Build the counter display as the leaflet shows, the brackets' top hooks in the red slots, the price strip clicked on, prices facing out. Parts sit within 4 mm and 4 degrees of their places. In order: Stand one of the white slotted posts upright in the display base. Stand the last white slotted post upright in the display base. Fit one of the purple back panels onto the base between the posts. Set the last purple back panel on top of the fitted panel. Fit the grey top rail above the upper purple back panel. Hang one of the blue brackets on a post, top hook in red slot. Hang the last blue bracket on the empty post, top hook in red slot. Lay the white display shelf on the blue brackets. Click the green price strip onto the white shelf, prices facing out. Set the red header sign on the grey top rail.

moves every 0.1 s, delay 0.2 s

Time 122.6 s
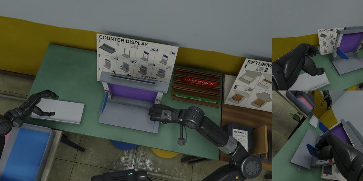C568 R527750312486598515404483523000t515541624i521553625m504554625r488563622l473565609e617733260 L411733323565575510487524404061t515491624i521416625m504415625r488415622l472413609e355736227

hold
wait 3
R501500499
hold
R501499499
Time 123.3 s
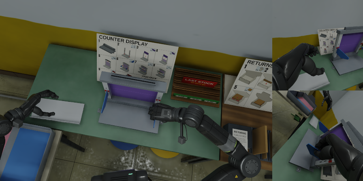C568 R527750313486598514404483522000t515541624i521553625m504554625r488563622l473565609e616734260 L411732323566575510487524404061t515491624i521416625m504415625r488415622l472413609e355736227

hold
hold
R501498503500500499500
R502498507
R502498509499500499500
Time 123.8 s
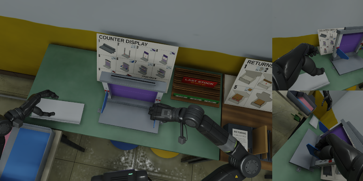C568 R527750313486598514404483522000t515541624i521553625m504554625r488563622l473565609e616734260 L411733323566575510487524404061t515491624i521416625m504415625r488415622l472413609e355736227

R502498508
R502498507
R502499506
R502499505
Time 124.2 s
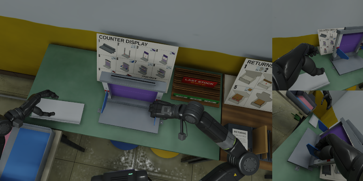C568 R528749317487598513404484523000t515541624i521553625m504554625r488563622l473565609e615733263 L411733323566575510487524404061t515491624i521416625m504415625r488415622l472413609e355736227

R502499504
R501499503
R501500501
R501502500
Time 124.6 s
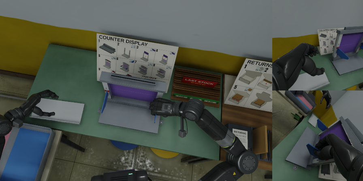C568 R529749319487598513404484523000t515541624i521553625m504554625r488563622l473565609e614734264 L411732323566575510487524404061t515491624i521416625m504415625r488415622l472413609e355736227

R501503499
R501504499
R501505499
hold
